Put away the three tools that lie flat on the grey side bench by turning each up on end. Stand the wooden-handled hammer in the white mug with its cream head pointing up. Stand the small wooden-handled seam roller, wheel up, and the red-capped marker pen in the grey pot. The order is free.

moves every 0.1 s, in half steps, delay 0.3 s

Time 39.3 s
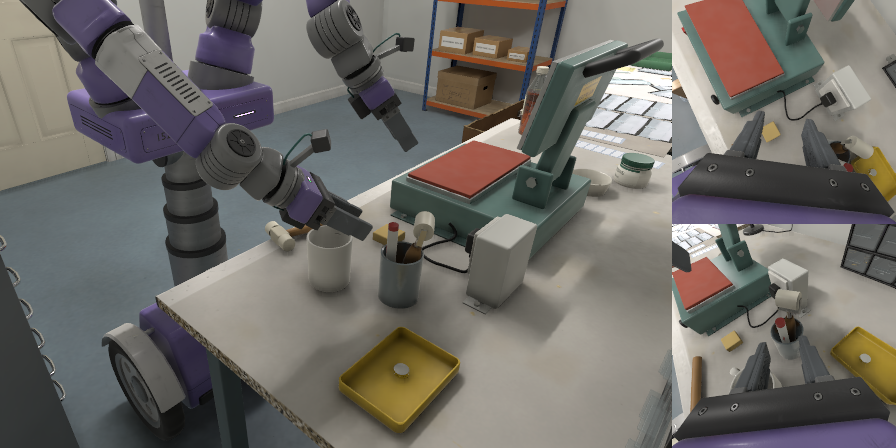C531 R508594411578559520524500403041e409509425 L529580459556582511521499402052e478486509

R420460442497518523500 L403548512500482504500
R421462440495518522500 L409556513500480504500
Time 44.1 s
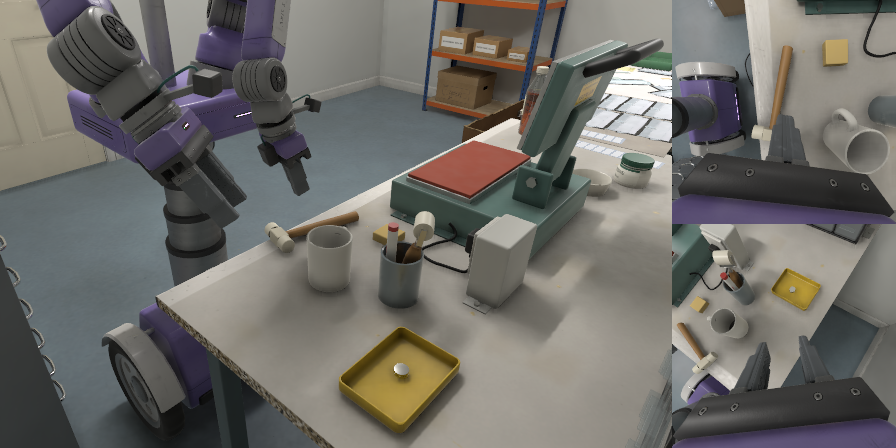C531 R470575384557582498499499400041e401485436 L485609463530594518555498416013e470494497

L500530504512500486500
L499520502506500492500
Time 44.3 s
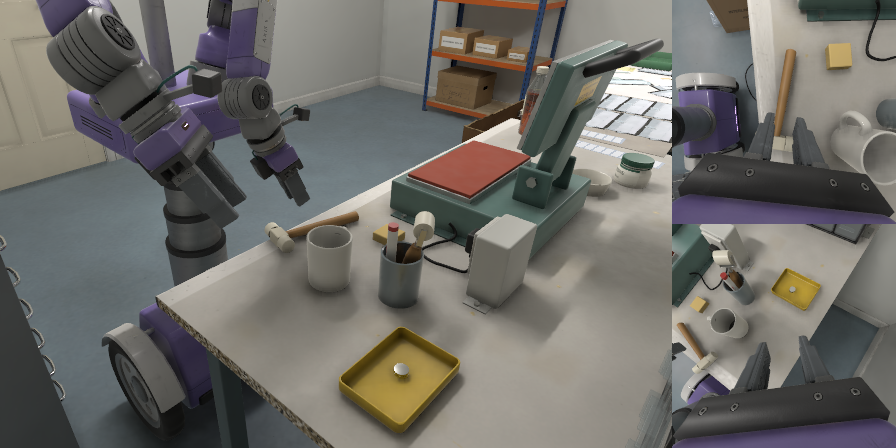C531 R470576384557582498499499400041e402485436 L484613464538589524554499416042e465499492

L499510502
L500504500
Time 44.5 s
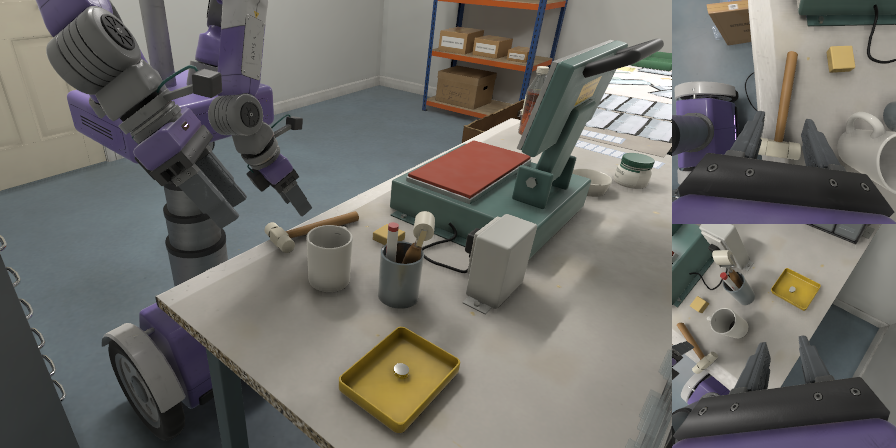C531 R470576384557582498499499400041e402485436 L483617464543586528554500416052e462504489

hold
hold
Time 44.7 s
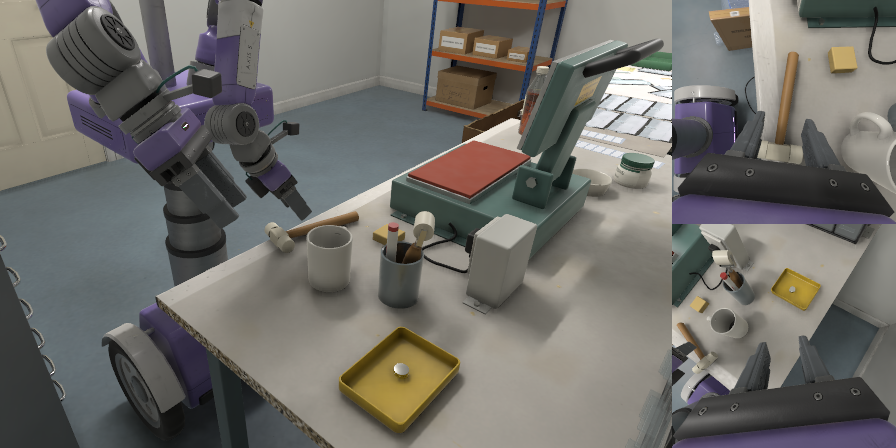C531 R470576384557582498499499400041e401485436 L483618464544585529554500416052e461505488

L504520502
L507540504
L508552506
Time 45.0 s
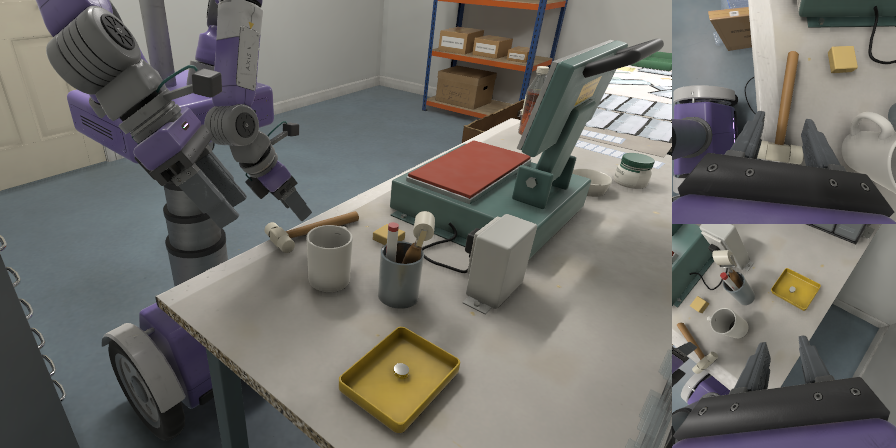C531 R470575384557582498499499400041e401485436 L483618464544585528554500416052e461505488

L507552504
L505542503501502498500
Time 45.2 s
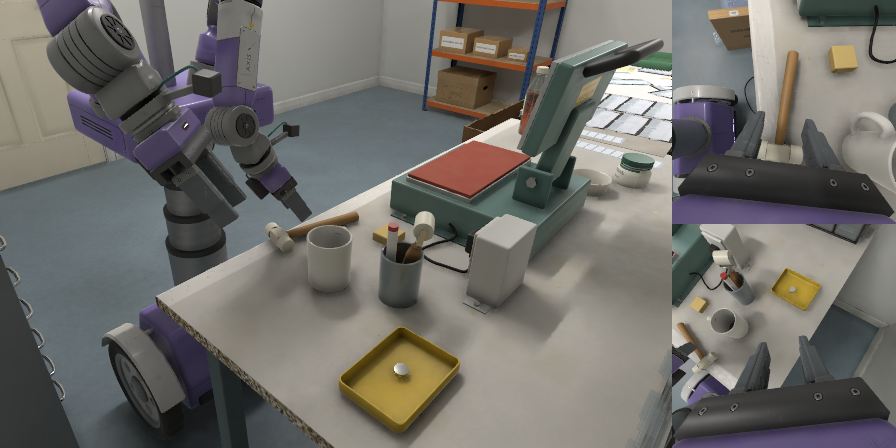C531 R470575384557582498499499400041e401485436 L484621465544585528554500416052e461509487

L504528502501502498460
L500514500500500500460
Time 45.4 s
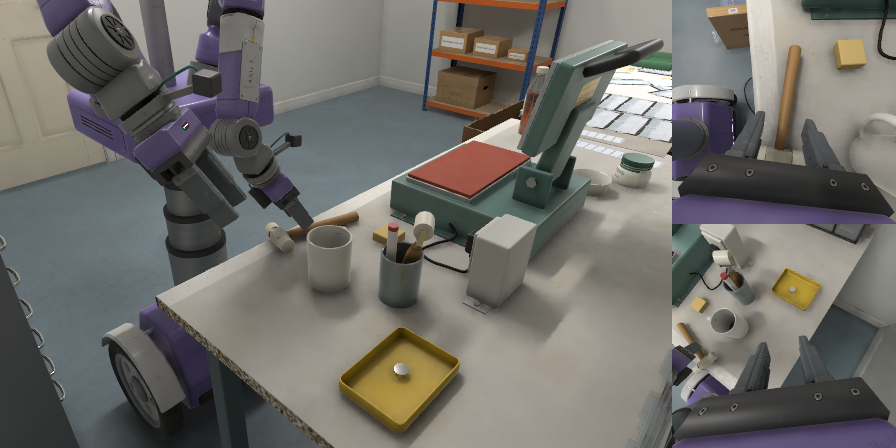C531 R470576384557582498499499400041e401485436 L485627465544585529554500416052e461513485

L500506500499500502460
hold
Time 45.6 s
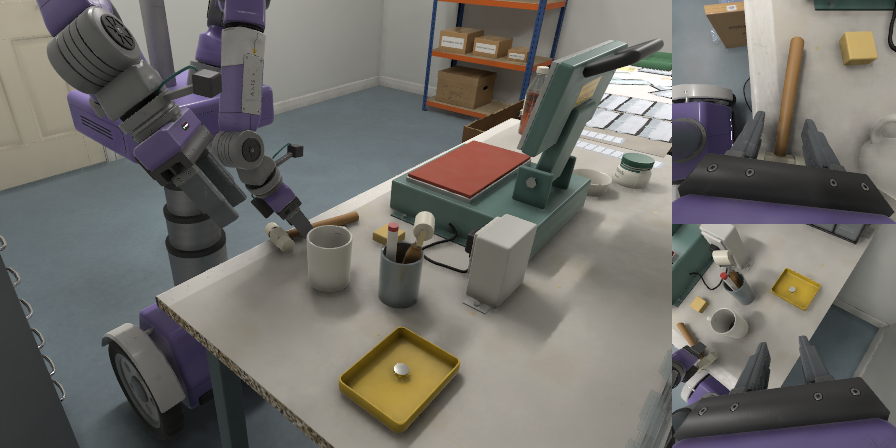C531 R470576384557582498499499400041e401485436 L485631465545584529553500415052e461516484

hold
L500500500
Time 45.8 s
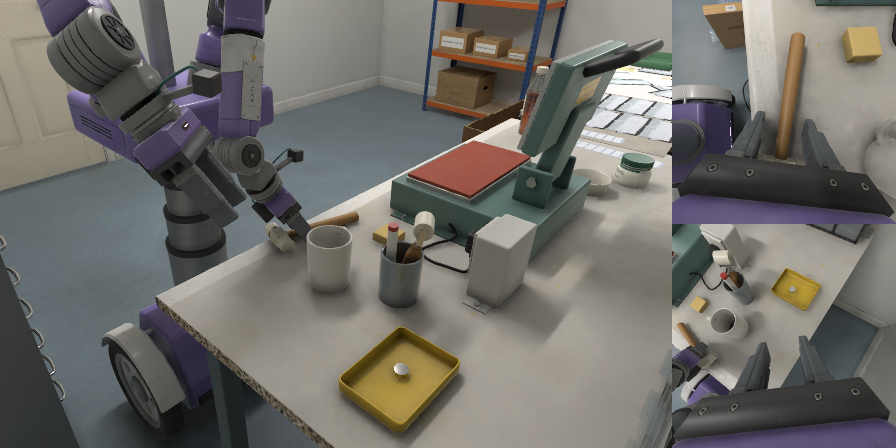C531 R470575384557582498499499400041e401485436 L485632466545585529554500416052e461517484

L500500500500500500462
hold
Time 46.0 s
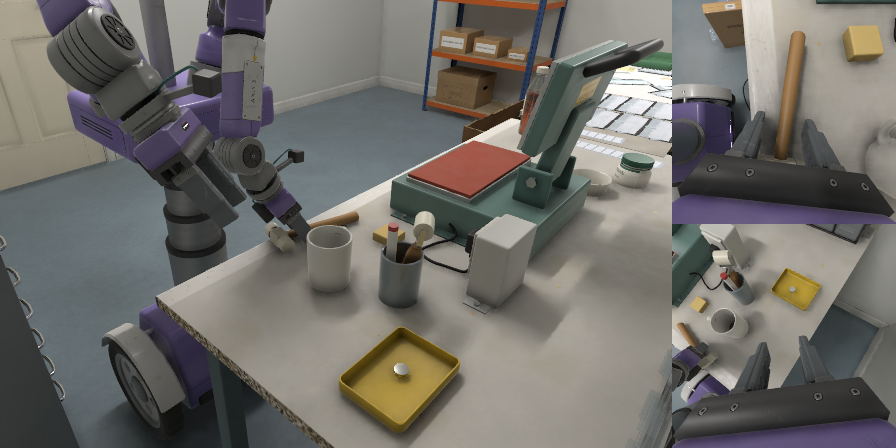C531 R470575384557582498499499400041e401485436 L485632465544585528553500415045e461516484

hold
L500480500
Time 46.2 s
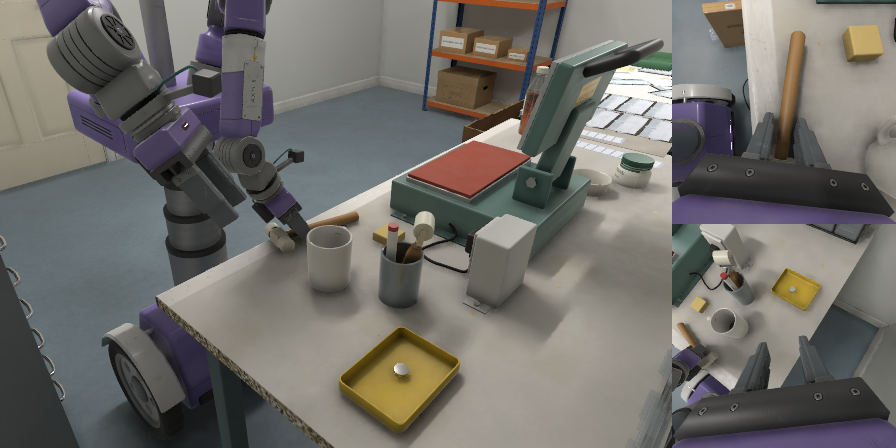C531 R470575384557582498499499400041e401485436 L485632465545585528553500415020e461516484

L501456498497500501500
L501430494492500507500
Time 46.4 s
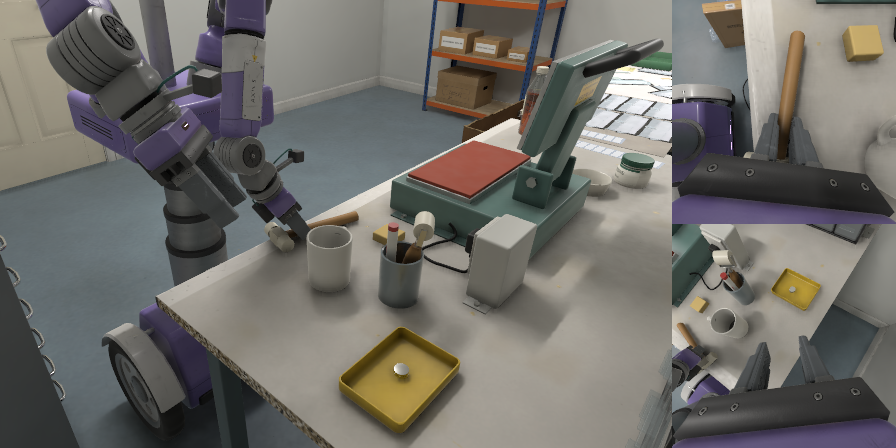C531 R470575384557582498499499400041e401485436 L485632465545585528553500415019e461516484

L502416488487498516500
L505408482482498525500
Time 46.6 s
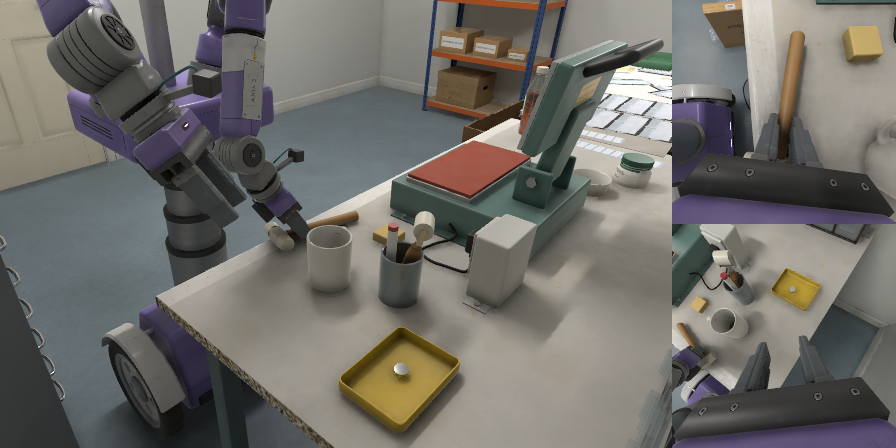C531 R470576383557582499499499400041e402485436 L485629465544585528553500415019e461512486

L506410476478498529500
L510414469477498531500
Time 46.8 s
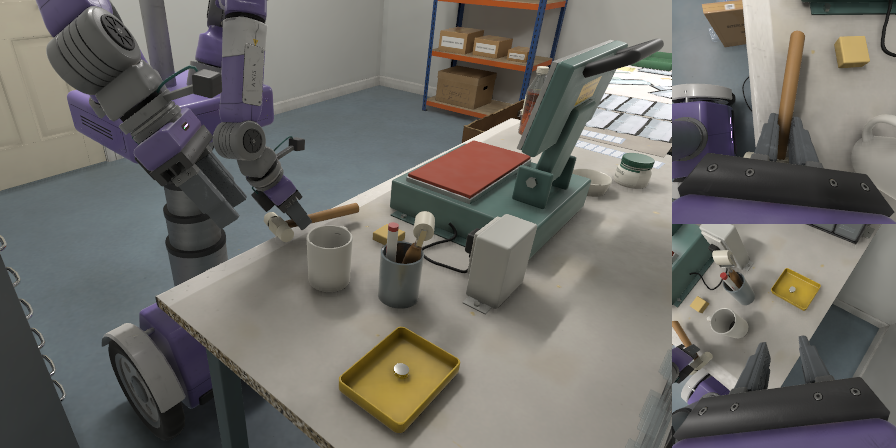C531 R470576384557582499499499400041e401485436 L485621465541588525553499415019e465504490

L511420465477498531500
L513424462477496531500
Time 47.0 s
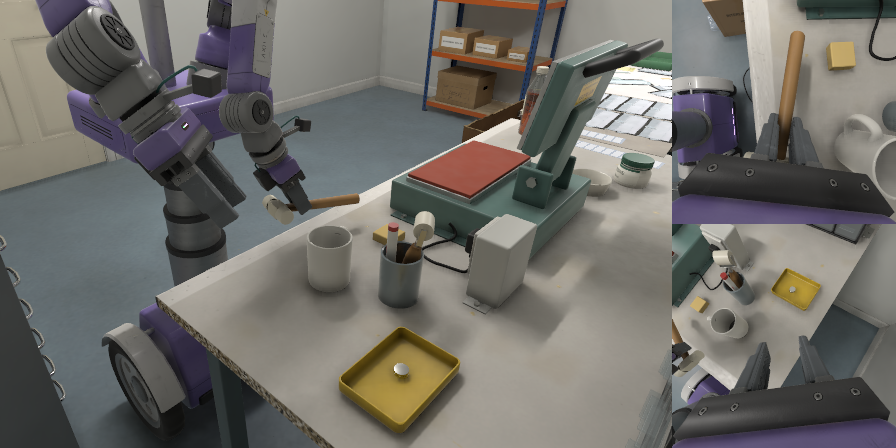C531 R470576384557582499499499400041e401485436 L486612462532593518554498416019e471495497

L514430460476496533500
L516436461476498533500
